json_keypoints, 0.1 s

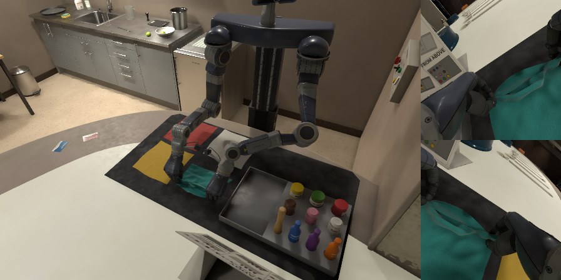R 529 -243 13, 1 12 -99, 99 -13 -1, 0, tips 14 40 123, 17 53 123, 7 45 63, -10 43 56, -22 42 51. L 559 -65 14, -3 -12 -99, -99 16 1, 0, tips 16 -42 122, 16 -56 123, 6 -45 63, -10 -43 56, -22 -42 51. Base. Camera 1193 233 989, -67 -31 -67, -38 92 -4
{"right": {"points": [528.5, -257.5, 132.5, 519.3, -241.4, 13.5, 539.1, -244.0, 13.3], "thumb": [13.9, 40.0, 122.6], "index": [16.6, 53.0, 123.4], "middle": [6.6, 44.9, 63.0], "ring": [-10.5, 43.0, 55.9], "little": [-22.1, 41.5, 51.3]}, "left": {"points": [562.3, -50.6, 132.6, 548.7, -63.2, 13.7, 568.4, -66.4, 13.4], "thumb": [16.0, -41.6, 122.3], "index": [16.3, -56.0, 123.4], "middle": [6.4, -44.8, 62.5], "ring": [-10.1, -42.7, 55.8], "little": [-22.1, -42.1, 50.9]}, "base": [0.0, 0.0, 0.000]}

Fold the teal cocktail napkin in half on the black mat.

{"right": {"points": [528.7, -257.4, 131.8, 518.9, -241.3, 12.9, 538.8, -244.0, 12.6], "thumb": [18.0, 60.0, 114.3], "index": [20.4, 36.0, 115.4], "middle": [6.5, 44.2, 63.8], "ring": [-10.2, 42.8, 56.1], "little": [-21.1, 41.2, 51.9]}, "left": {"points": [563.0, -50.3, 133.0, 549.2, -62.7, 14.0, 569.0, -65.9, 13.7], "thumb": [18.0, -60.5, 113.9], "index": [19.3, -37.8, 115.3], "middle": [6.4, -44.6, 62.8], "ring": [-10.7, -42.2, 56.2], "little": [-21.4, -41.2, 51.6]}, "base": [0.0, 0.1, 0.000]}
